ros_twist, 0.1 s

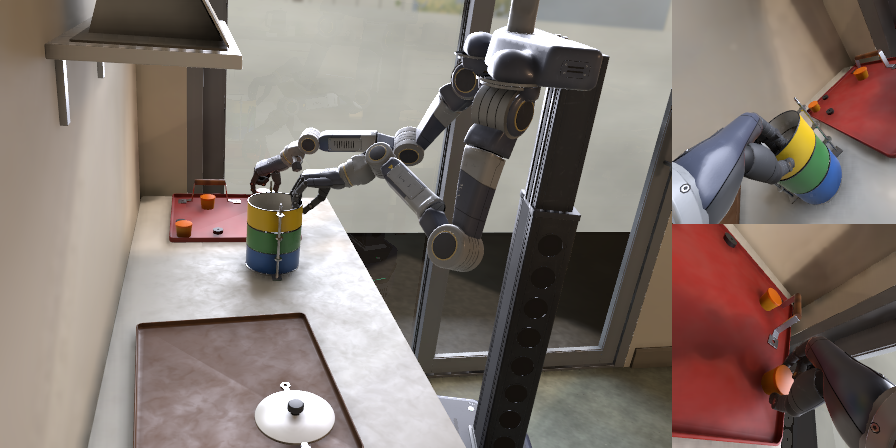R 667 -364 34, 14 -23 -96, 99 11 12, 25, tips 15 19 125, 15 74 126, 6 44 74, -10 40 66, -22 39 59. L 499 58 158, 40 -1 -92, -92 1 -40, 2, tips 15 -36 124, 21 -54 126, 4 -51 124, -12 -51 122, -28 -62 109. Base. Camera 353 1508 706, 4 -93 -37, -99 -7 9

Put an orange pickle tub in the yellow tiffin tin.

right_twist: {linear: {x: 0.001, y: 0.010, z: -0.002}, angular: {x: 0.00, y: 0.00, z: 0.00}}
right_gripper: {position: 0.010}
right_thumb: {thumb_x: 0.008, thumb_y: 0.062, thumb_z: -0.009}
right_index: {index_x: 0.009, index_y: -0.057, index_z: -0.008}
right_middle: {middle_x: 0.008, middle_y: 0.005, middle_z: -0.019}
right_ring: {ring_x: 0.000, ring_y: -0.002, ring_z: -0.018}
right_little: {little_x: 0.008, little_y: 0.000, little_z: -0.010}
left_twist: {linear: {x: 0.000, y: -0.002, z: -0.011}, angular: {x: 0.00, y: 0.00, z: 0.00}}
left_gripper: {position: 0.002}
left_thumb: {thumb_x: -0.001, thumb_y: 0.041, thumb_z: 0.001}
left_index: {index_x: 0.001, index_y: -0.022, index_z: 0.001}
left_middle: {middle_x: 0.000, middle_y: -0.011, middle_z: 0.001}
left_ring: {ring_x: -0.001, ring_y: -0.020, ring_z: 0.000}
left_little: {little_x: -0.008, little_y: -0.009, little_z: 0.000}
cmd_vel: {linear: {x: 0.000, y: 0.000}, angular: {z: 0.00}}
